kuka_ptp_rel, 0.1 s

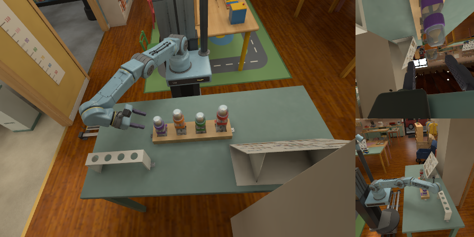R joints 23 65 -16 27 4 148 10, 698 -154 204, 0 81 -59, -100 0 -1, 57. Torso joints 498. Base. Camera 1086 75 806, -56 -10 -82, 2 99 -13

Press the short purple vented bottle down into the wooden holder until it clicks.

END
